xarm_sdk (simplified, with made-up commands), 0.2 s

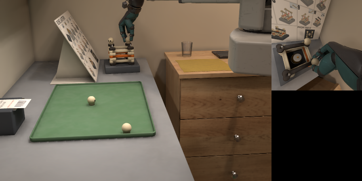R 689 -362 137, -20 11 -97, 89 -39 -23, 17, tips 13 30 121, 25 62 123, 5 62 123, -8 28 64, -17 31 56. Base. Camera -8 1170 431, 38 -87 -31, -92 -39 -2
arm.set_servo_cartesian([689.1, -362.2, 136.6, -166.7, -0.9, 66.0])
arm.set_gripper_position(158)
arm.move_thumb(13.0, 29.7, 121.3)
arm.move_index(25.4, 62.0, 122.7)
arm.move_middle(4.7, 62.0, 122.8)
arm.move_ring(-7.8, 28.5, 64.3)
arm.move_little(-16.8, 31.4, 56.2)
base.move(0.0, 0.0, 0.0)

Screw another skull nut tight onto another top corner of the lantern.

arm.set_servo_cartesian([687.8, -361.8, 136.5, -167.0, -0.5, 38.0])
arm.set_gripper_position(23)
arm.move_thumb(19.4, 59.5, 107.8)
arm.move_index(21.3, 45.0, 117.3)
arm.move_middle(5.2, 47.0, 115.6)
arm.move_ring(-7.9, 28.5, 62.7)
arm.move_little(-16.3, 31.4, 56.9)
base.move(0.1, 0.1, 0.0)
